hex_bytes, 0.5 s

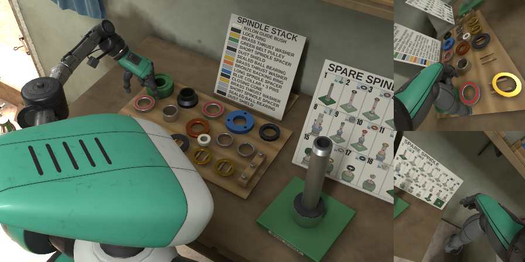R 430 645 445, 1 100 2, 59 -2 81, 96, tips 15 -12 123, 21 106 124, 4 106 125, -13 107 122, -28 104 102. L -215 984 1053, 1 100 -1, -95 1 32, 56, tips 15 1 125, 15 -95 126, 6 -44 74, -10 -40 66, -22 -39 60. Base. Camera 1050, -4 74 67, 100 5 0

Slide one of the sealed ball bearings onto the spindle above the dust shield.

8008008008008008000008008008008008008008008008008008008008008008008098109DE8008008007618027DA7FF80180F8008008008008008007F2805800800800800800
